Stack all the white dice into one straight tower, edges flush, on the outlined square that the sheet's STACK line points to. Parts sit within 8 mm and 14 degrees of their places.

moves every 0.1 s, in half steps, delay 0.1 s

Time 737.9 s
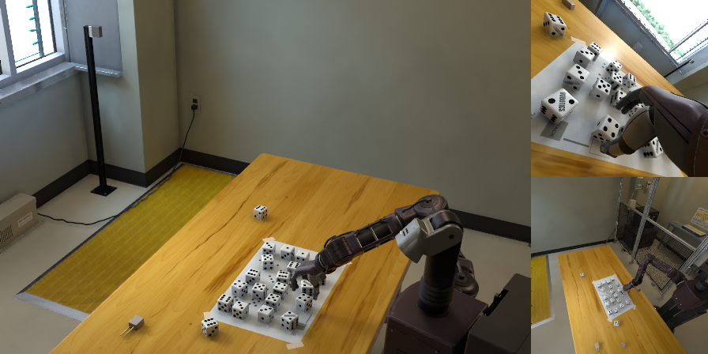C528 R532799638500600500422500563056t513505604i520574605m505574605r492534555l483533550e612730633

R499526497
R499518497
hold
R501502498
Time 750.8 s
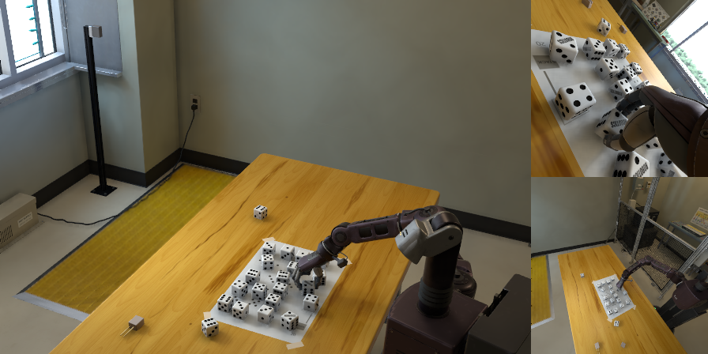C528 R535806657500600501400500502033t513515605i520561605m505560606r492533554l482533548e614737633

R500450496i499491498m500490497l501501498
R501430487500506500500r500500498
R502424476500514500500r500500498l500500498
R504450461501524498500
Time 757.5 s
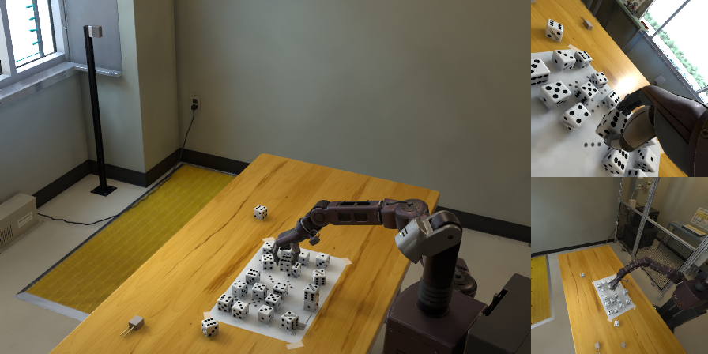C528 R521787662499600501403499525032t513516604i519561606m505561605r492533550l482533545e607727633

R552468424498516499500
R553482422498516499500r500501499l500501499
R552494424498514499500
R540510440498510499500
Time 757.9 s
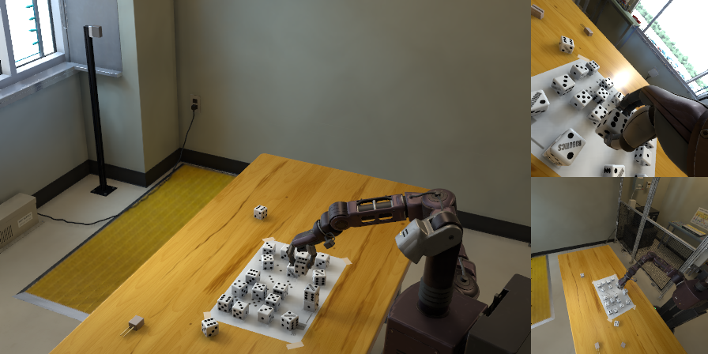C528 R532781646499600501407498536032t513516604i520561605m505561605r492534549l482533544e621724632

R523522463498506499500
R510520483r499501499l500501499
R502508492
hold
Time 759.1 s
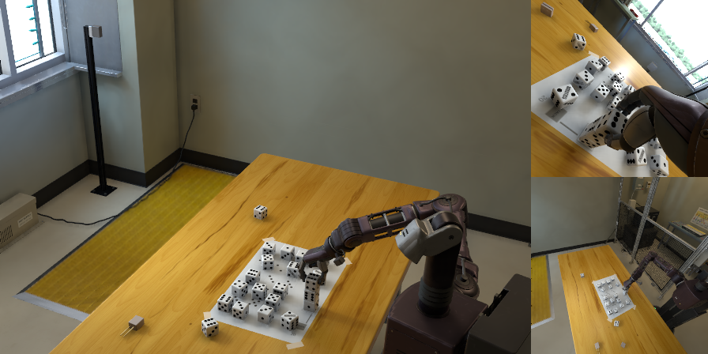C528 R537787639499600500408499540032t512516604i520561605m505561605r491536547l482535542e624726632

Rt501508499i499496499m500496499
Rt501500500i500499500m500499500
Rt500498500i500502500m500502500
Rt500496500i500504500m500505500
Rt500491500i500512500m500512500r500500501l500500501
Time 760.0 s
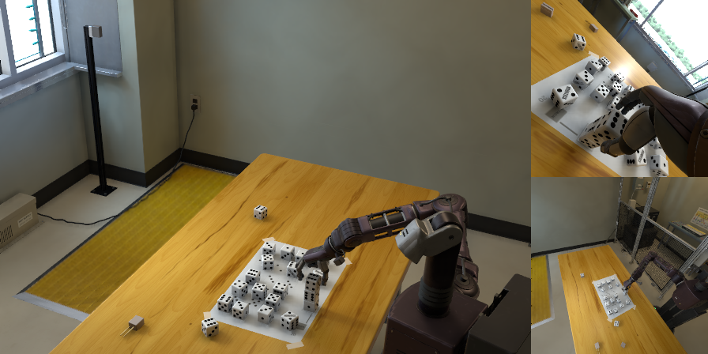C528 R537787639499600500408499540056t512505605i520573605m505573605r491534551l482533546e624726632

hold
R499486497t500501500r500500502
R497462496r500500502
R483452477502504501500
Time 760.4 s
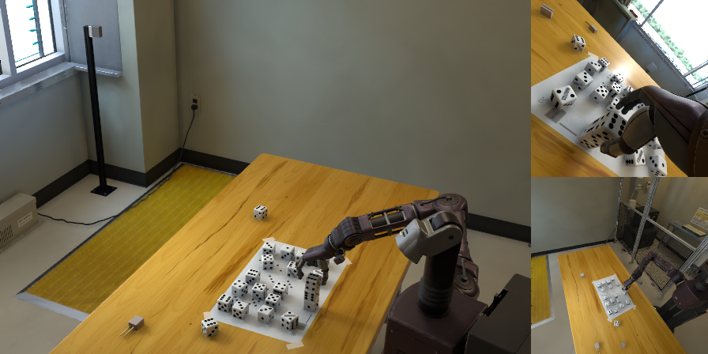C528 R537784639499600500408499540056t512505605i520573606m505574605r491534553l482533549e624725631

R460460445502514501500r500500502e457470503
R442482424500522500500l500499501e424468505
R434504417501526498500e400478503
R444538427498528499500e399500501
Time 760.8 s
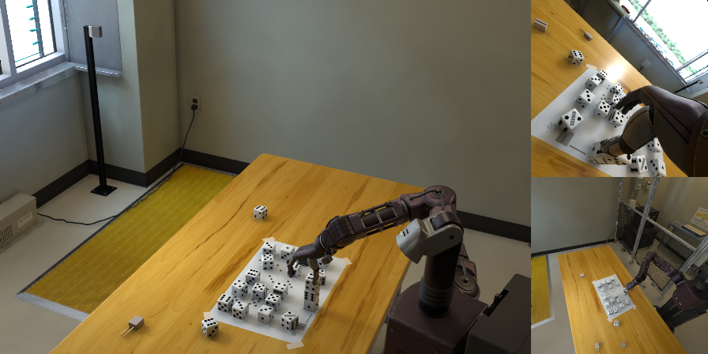C528 R526779625499600501415499552055t512505605i520573606m505574605r492534555l482533550e609720632

R466574454500530500500
R485586478500524500500
R496576491499516502500
R500550496499508502500
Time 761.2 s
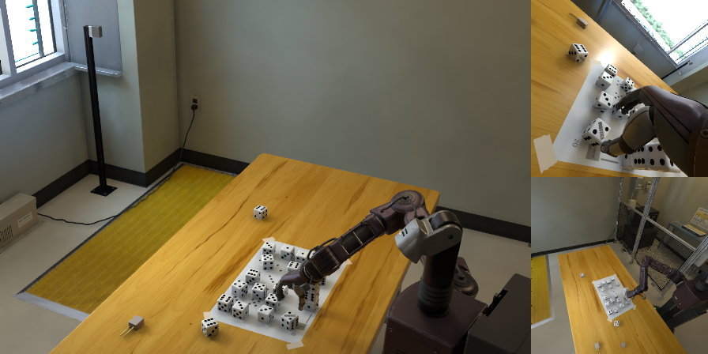C528 R521796619500600501425499567055t512505605i520573606m505574605r492534555l482532550e596727632

R499522497
hold
R501498498
hold
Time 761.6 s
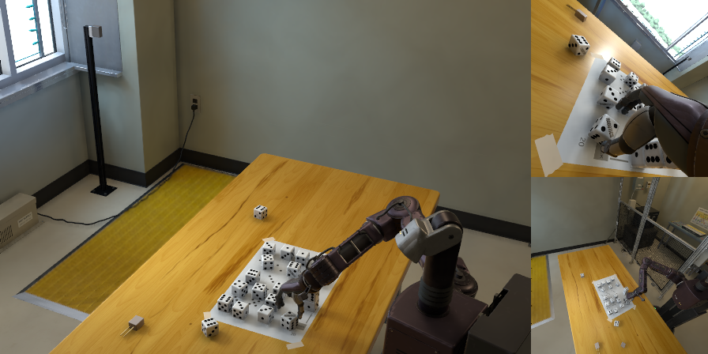C528 R521799619499600500426499567055t512505605i520573606m505574605r492534555l482532550e595729632

R501510498501502498500t500505500i500496500m500495500
R501528498
R501536498i500496500m500495500e489514499
R501530498t500504500i500495500m500495500
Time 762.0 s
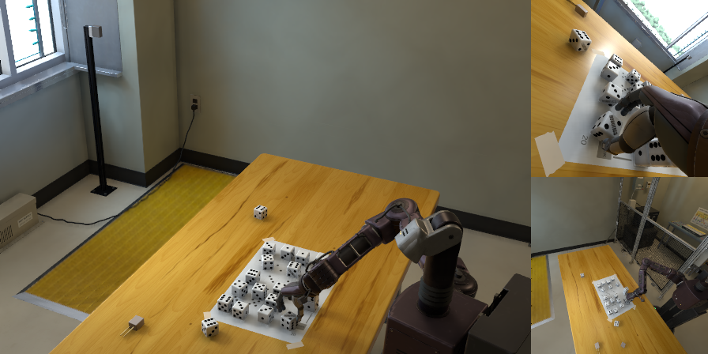C528 R521803619500600501427500568047t513510605i520570606m505569605r492534555l482532550e593732632

R501518498t500504500m500495500
R501506498t500504500i500495500m500495500
Rt500504500i500495500m500495500
Rt500504500i500494500m500495500
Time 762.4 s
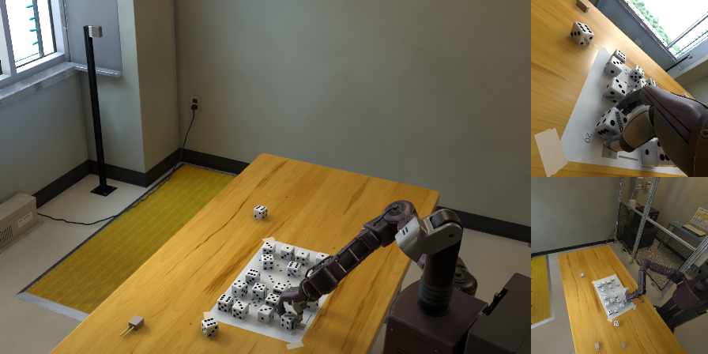C528 R521806619500600501427500568037t513514605i520564606m505563606r492534555l482532550e593733632

Rt500504500i500494500m500494500
Rt500502499i500498499m500498499
Rt501509499i500497499m500497499r500500499l500501499
Rt501515497i499495499m500495498r500500497l501500498
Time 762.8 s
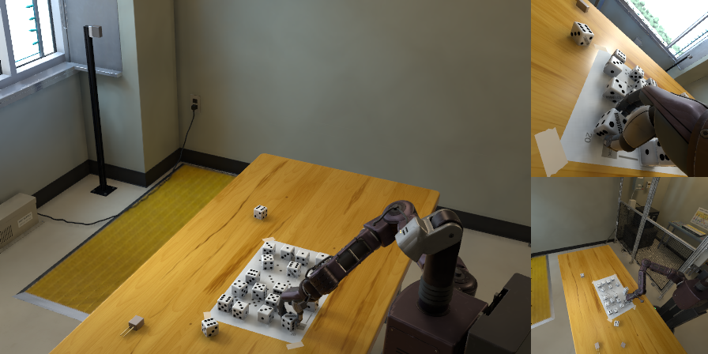C528 R521806619500600501427500568034t513514604i520561605m505561605r492534555l482533550e593733632

Rt501517497i499493499m500493498l501500498
R499486497i499492499m500492498l501500498
R499466497i499491498r500500498l501500498
R501440498r500500498
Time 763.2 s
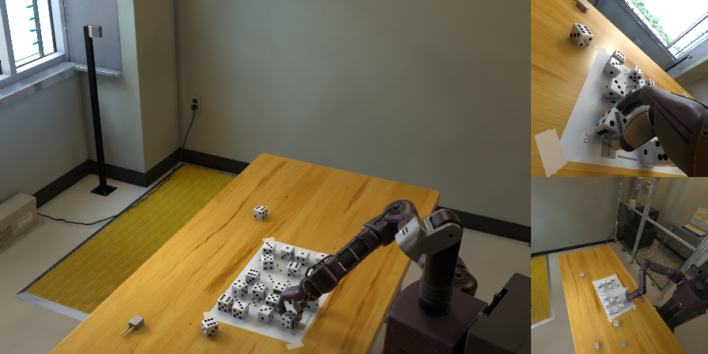C528 R521803619500600501427499568032t513516604i520561606m505561606r492534552l483533547e594731632

R503418502500498500500t501516497r500500498l500500498
R509408509500490500500e539446499
R515406518501482498500r500500498l500500498
R525412530499476497500
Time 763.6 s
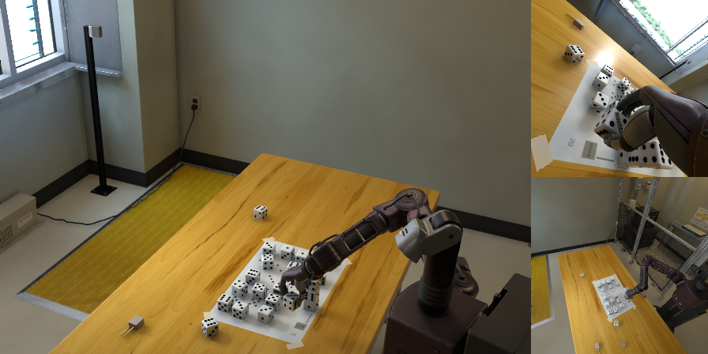C528 R523784622500600501422499563032t513515604i520561605m505560606r492534550l482533545e602721632

R532422541498472499500
R543444554500470500500i499493499r500501498l500501499
R551470565500470500500
R546496560500476500500
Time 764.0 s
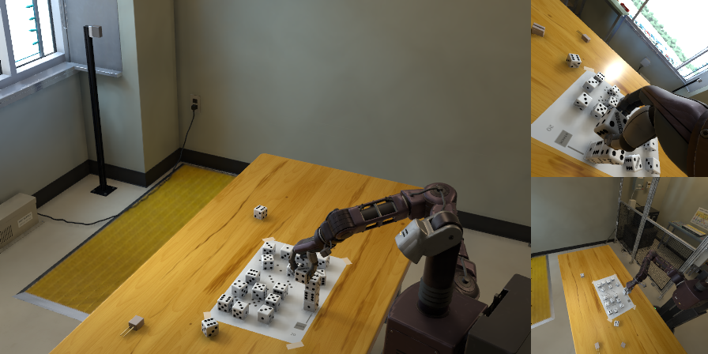C528 R532772633500600500411500545032t513515604i520561606m505561606r492535548l482534544e619720631

R533516544502484501500
R518520521503492499500
Ri500492498m500492497r500501499l500501499
R500502500
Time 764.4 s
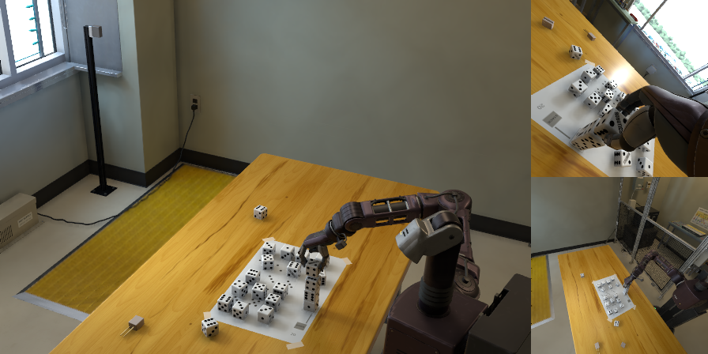C528 R537775640500600501407500538032t513516604i520561606m505561606r492535547l482534544e625723631

hold
hold
R499506497e500498500
R499514497499498502500e500500500
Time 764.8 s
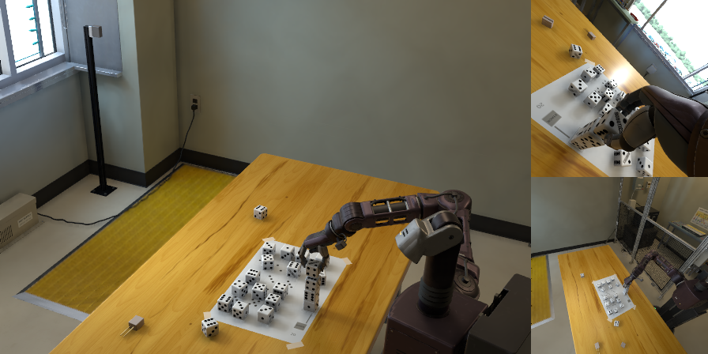C528 R537776640500600501407500538032t513515605i520561605m505560605r492536547l482535543e625723631

R499514497
R501508498
hold
R499500497
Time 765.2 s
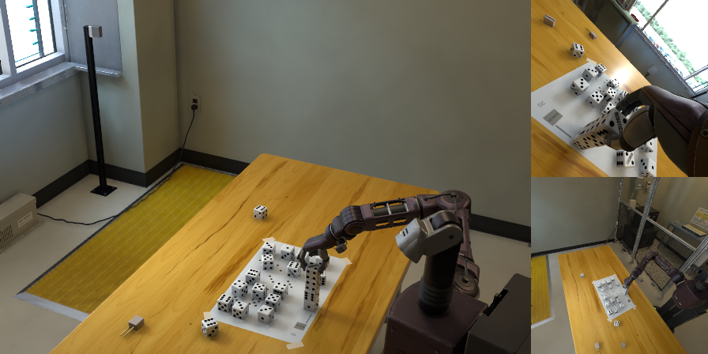C528 R537778640499600500407499537033t513515605i520561605m505561605r492536547l482535543e625723631

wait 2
Rt501512498i499494499m500494498
Rt500504500i500498500m500498500
Rt500499500i500501500m500501500
Rt500497500i500503500m500503500
Rt500495500i500505500m500505500
Rt500489500i500512500m500513500r500500503l500500502
Rt500492500i500510500m500510500r500499503l500499503
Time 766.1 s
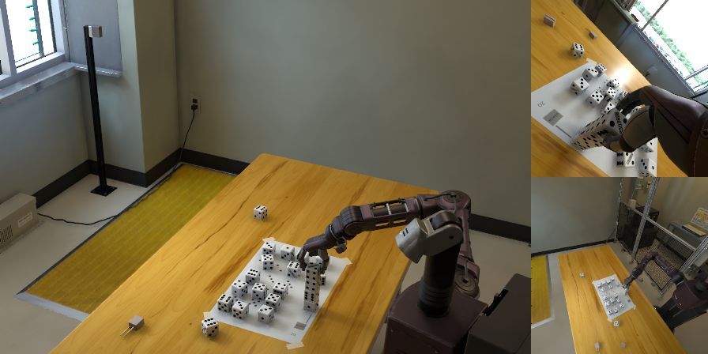C528 R537778640499600500407499537046t512509605i520567606m505567606r492536547l482535543e625723631

Rt500496500r500498506l500498505
Rr500500504l500499503
Rr500500503l500500502
R499494497r500500503l501500503
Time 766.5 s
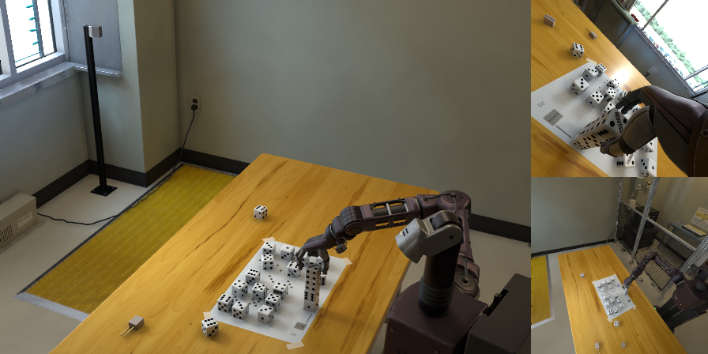C528 R537778640499600500407499537056t512505605i520574605m505574605r492535553l482533548e625723631

R499474497
R492454493l500500501
R462456481498504499500
R431472468499506497500
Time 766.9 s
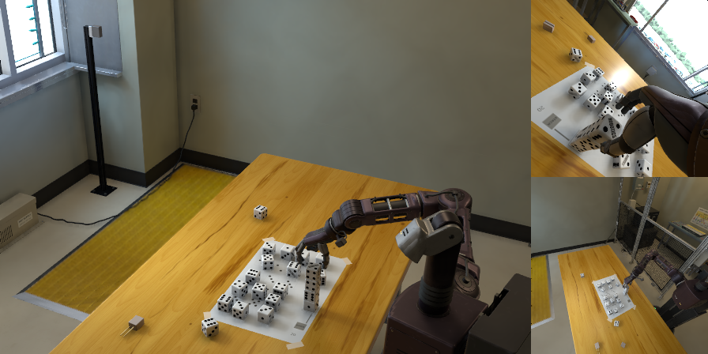C528 R534771638499600500407499538056t512505605i520574605m505574605r492534555l482533550e622720631

R416504462501506498500e413474504
R419536461500506500500l501500501e408490501
R428562464500508500500e415510500
R439576470502508501500e420526499
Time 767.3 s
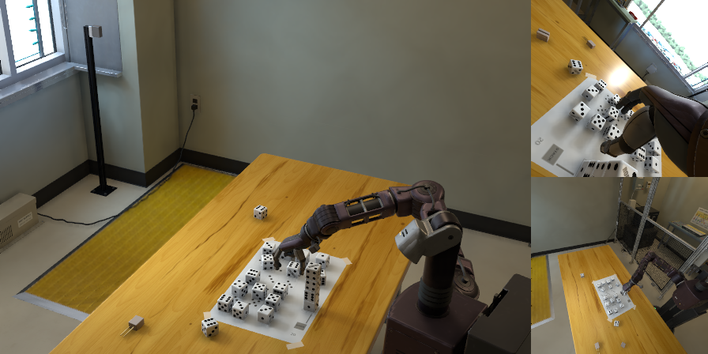C528 R516777631501600500410501543056t512505605i520574605m505574605r492534555l482533550e603718632

R444584473502506501500e424536496
R449584476499506502500e432544494
R462574481e447542493
R477558487502504501500
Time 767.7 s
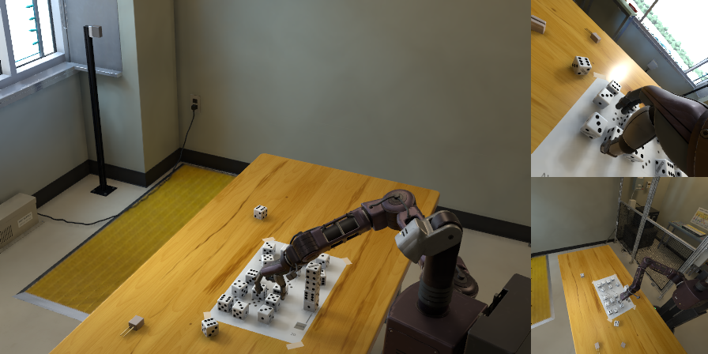C528 R505794626501600499411501546056t512505605i520574605m505574605r492534555l483533550e588726630

R491530492502502501500
hold
R502500497
hold
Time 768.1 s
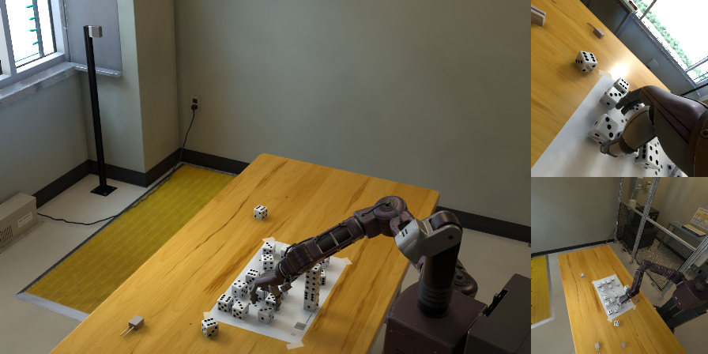C528 R504798625500600500412500547056t512505605i520574605m505574605r492534555l483533550e586728630

R501504498t500504500i499496500m500495500
R500520500
R500536500i500496500m500495500
R499536497t500503500i500495500m500495500
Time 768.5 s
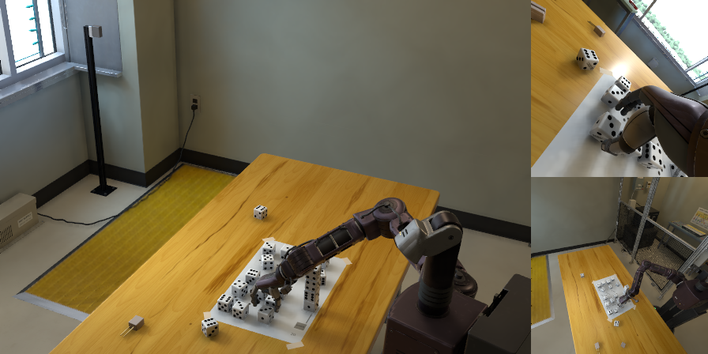C528 R504803626501600500412501547048t513508605i520570605m505569606r492534555l483533550e585731630

R499524497t500503500m500495500
R502512497t500504500i500495500m500494500
Rt500504500i500495500m500494500
Rt500504500i500495500m500494500
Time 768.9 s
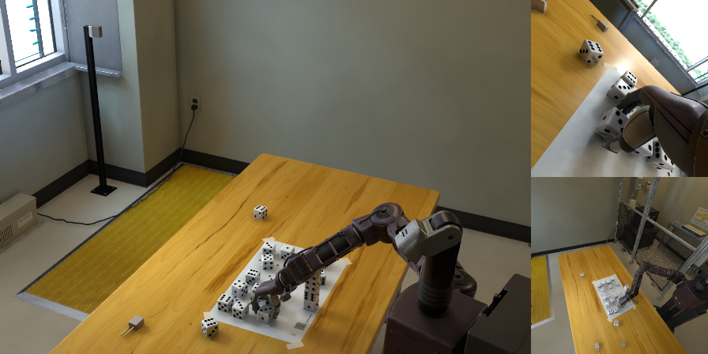C528 R504806626500600500412500547038t513512605i520564606m505562606r492534555l483533550e584734630

Rt500504500i500494500m500494500
Rt500500499i500494500m500499500
Rt500501499i500499499m500498499
Rt500508499i500498499m500496498l500500499
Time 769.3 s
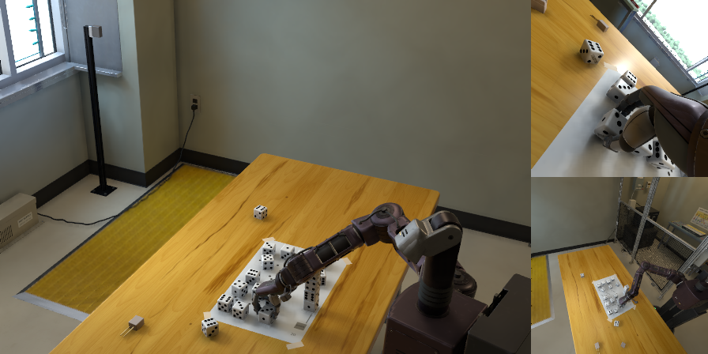C528 R504806626500600500412500547035t513511604i520559606m505559606r492534555l483533550e584734630

Rt501515498i499496499m500494498r500500497l500500498
R499494497t501518497i499493499m500492498
R499472497l500500498
R499446497i499492498m499491497r500500498l500500498
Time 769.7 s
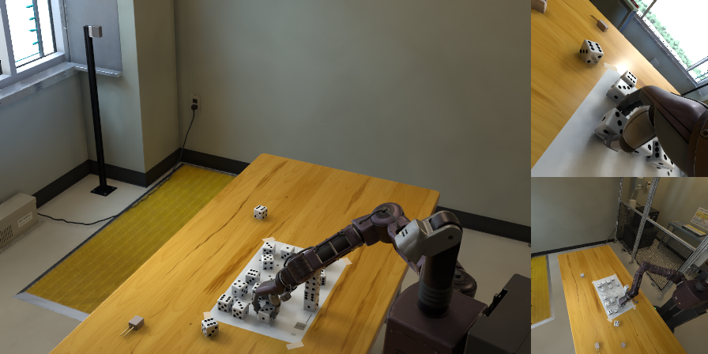C528 R504804626500600500412501547033t513514604i520560605m506559606r492534553l482533548e585732630

R501416498r500500498e513450501
R503396499500498500500r500500498l500500498e519438499
R506390501500496500500e524438498
R512390502500494500500r499500498l500501498e531442497
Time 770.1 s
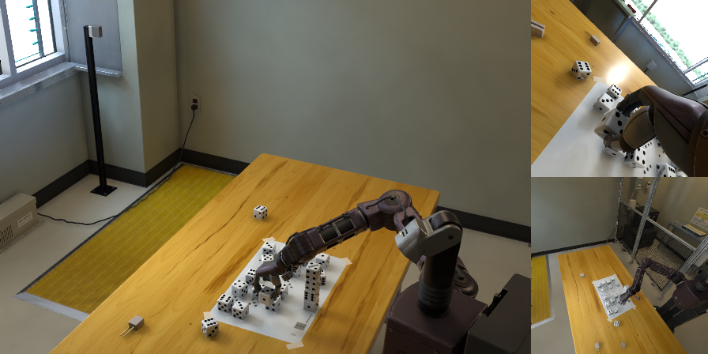C528 R505784626500600500411500546032t513514604i519559605m505559605r492534551l482533546e589720630

R526396507500494500500e548452500
R543408517500494500500r500500498l500501498e561464502
R568434529500492500500e579484506
R587462537500492500500e599504507
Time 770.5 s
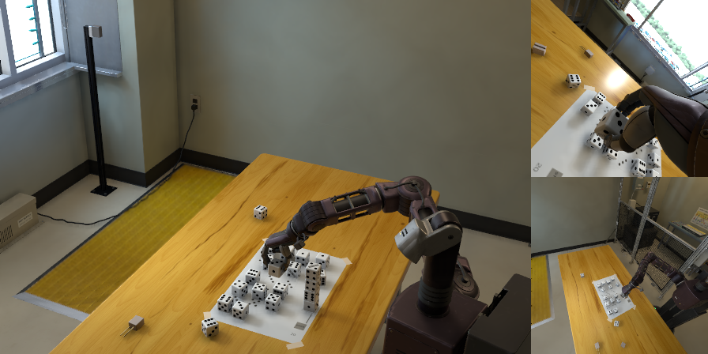C528 R514765630499600500409499541032t513514604i519559605m505559605r492534548l482534544e603713630

R597484543500494500500r500501499l500501499e604516503
R598498541501496498500e601528499
R575512530499496497500e574534498
R545522518e545526498
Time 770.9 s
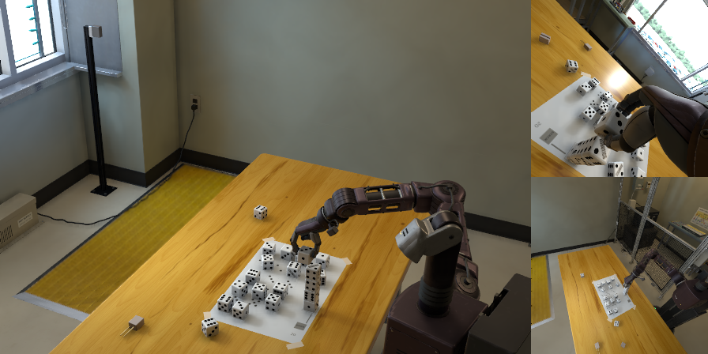C528 R534764639499600500407499538032t513514604i519559605m505559605r492535547l482535543e623718630

R520520509r499501499e522514498
Re510502499
hold
hold
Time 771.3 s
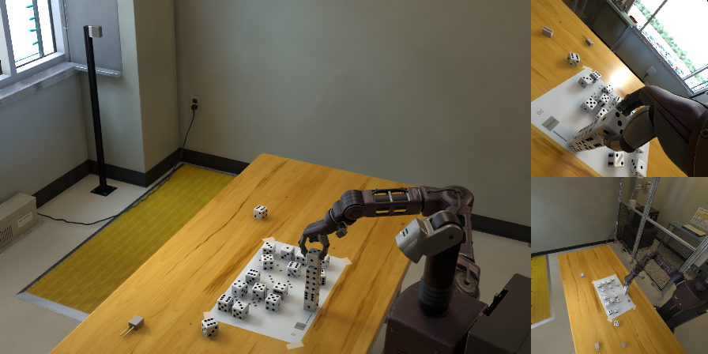C528 R536766640500600500407500537032t513514604i519559605m505559605r491536547l481535543e625719630

R499506497503498499500
R499514497
R499512497503500499500
R501508498
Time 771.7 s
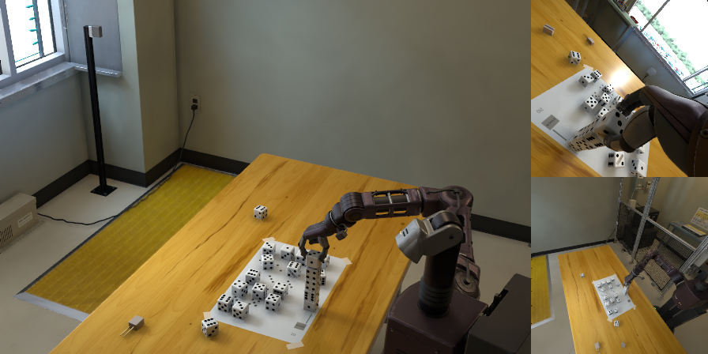C528 R536768640500600501407500537032t513514604i519559605m505559605r491536547l481535543e625720630

hold
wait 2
Rt500508499i500496499m500496499
Rt501500500i500499500m500499500
Rt500498500i500502500m500502500
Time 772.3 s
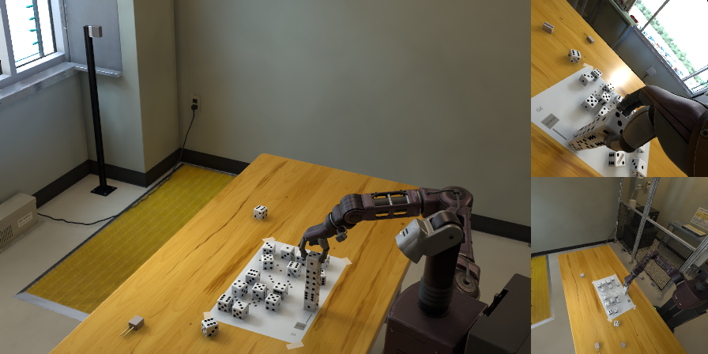C528 R536769640500600501407500537033t513513604i520560605m505559606r491536547l481535543e625720630

Rt500496500i500504500m500504500
Rt500491500i500513500m500514500r500500501l500500501
Rt500491500i500513500m500514500r500499505l501498504
Rt500496500i500509500m500510500r500499504l500499503
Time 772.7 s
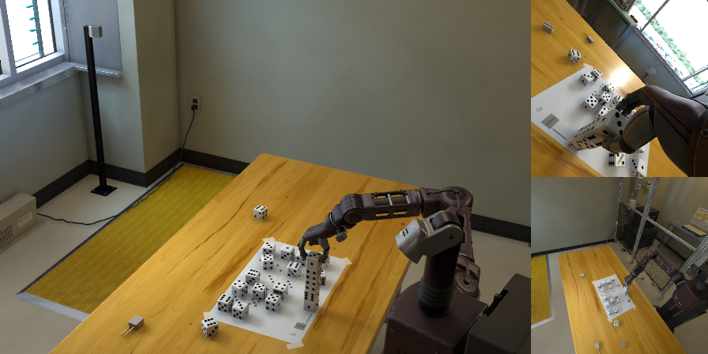C528 R536769640500600501407500537049t513506605i520568605m505568606r491535547l481535543e625720630

Rl501498504
Rr501498503l500499503
hold
Rm500500499r500499503
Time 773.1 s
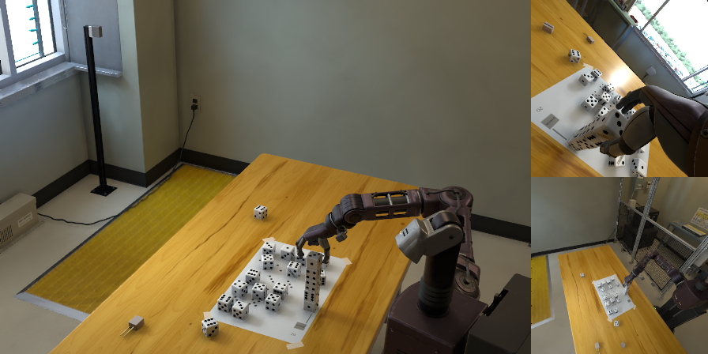C528 R536769640500600501407500537057t513504604i520574605m505574606r492533552l482533548e625720630

Rr500501502l501500501
R499486497r500501502l501500501
R497462496
R477452487500504500500
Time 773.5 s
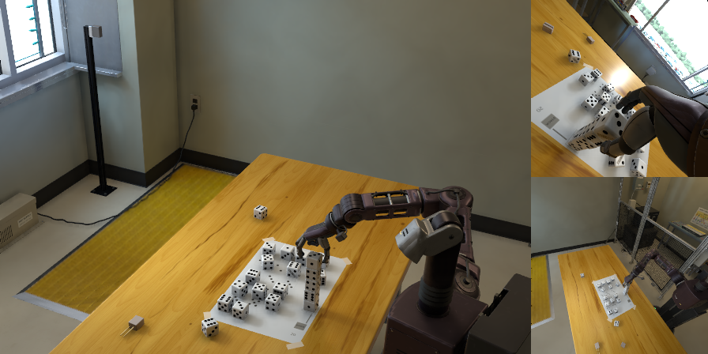C528 R536767640500600501407500537057t513504604i520574605m505574605r492534555l482533550e625719630

R442460472500514500500
R415484464500522500500
R405512461500524500500e396468497
R406530459500524500500
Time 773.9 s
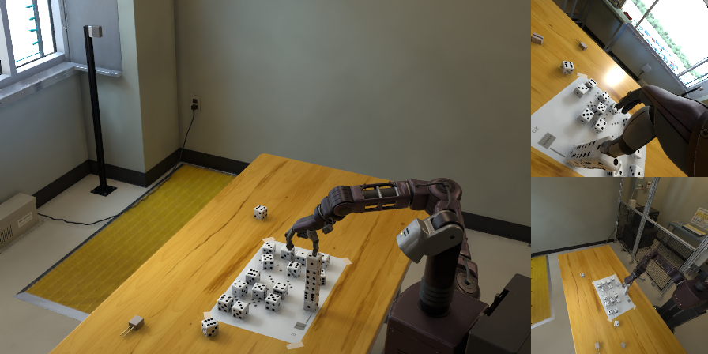C528 R523761634501600501412500547057t513504604i520574605m505574605r492534555l482533550e608712630

R411544459500526500500
R414550461501526503500
R413556463501524503500
R416558462500524500500e392524467
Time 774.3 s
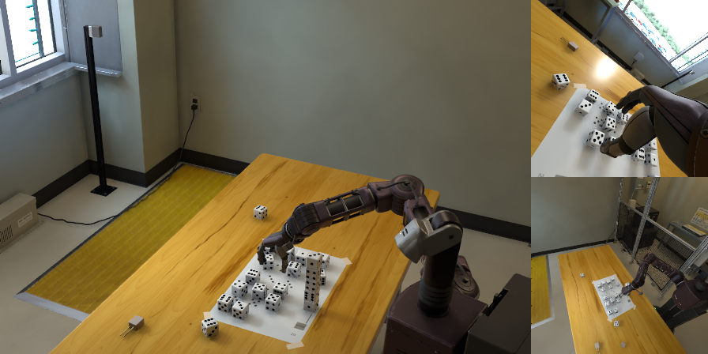C528 R503771626501600500422500563057t513504604i520574605m505574605r492534555l482533550e583713627

R416556462500526500500e395526457
R416556462501526503500e399532450
R418556463502524501500
R417556465502524501500
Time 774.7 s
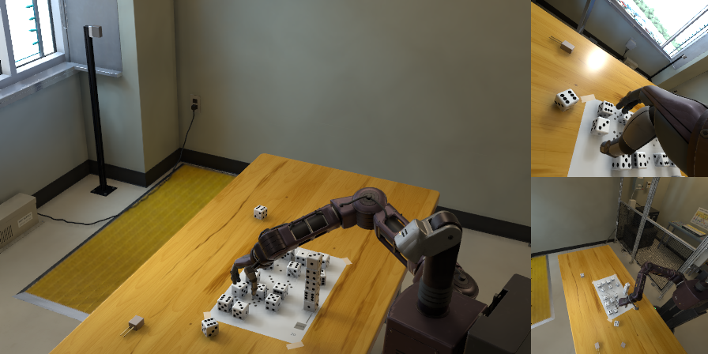C528 R485783619501600500436501577057t513504604i520574605m505574605r492534555l482533550e561720616

R415558464502524501500
R428554469501522503500
R449548476501516503500
R473536487502508501500
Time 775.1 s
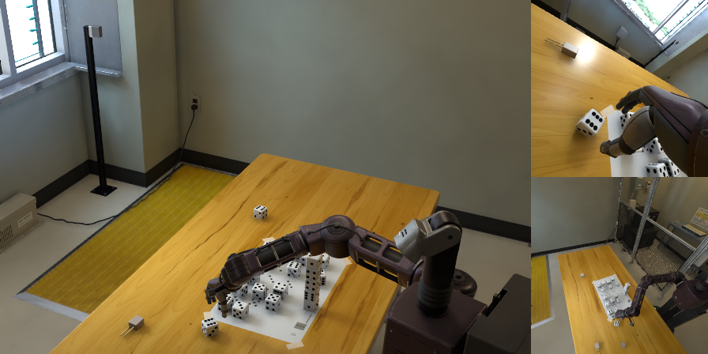C528 R468795612501600499449501586057t513504604i520574605m505574605r492534555l482533550e544733600

R491516495
hold
hold
hold
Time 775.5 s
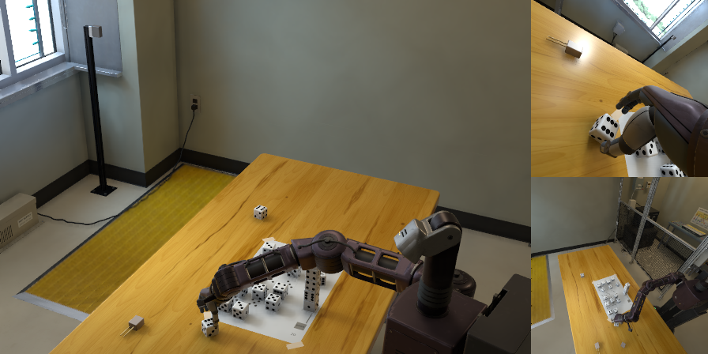C528 R466798611500600500451500587057t513504604i520574605m505574605r492534555l482533550e543736598

hold
R502520501t500505500i500495500m500495500
R501540503
R500538500t500505500i500495500m500495500
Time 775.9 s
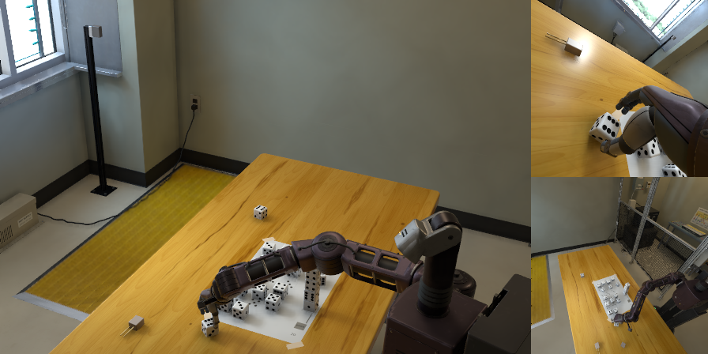C528 R466803611500600500451500587050t513508604i520570605m505571605r492534555l482533550e543739597

R501524498501502503500t500505500i500495500m500495500
R502512497t500504500i500495500m500495500
R501502498500500500500t500504500i500495500m500496500
Rt500504500i500495500m500496500
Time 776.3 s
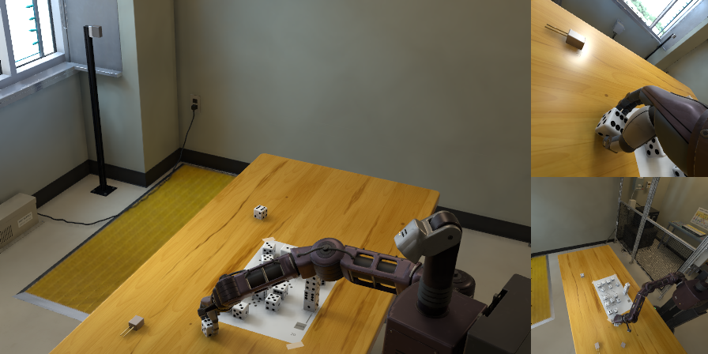C528 R466806611500600500452500588039t513513604i520564605m505565605r492534555l482533550e542741597

Rt500504500i500495500m500496500
Rt500504500i500495500m500496500
Rt500499500i501500500m500496500
Rt500503500i500498500m500499500
Rt500510498i500496499m500498499r500500499l500500499
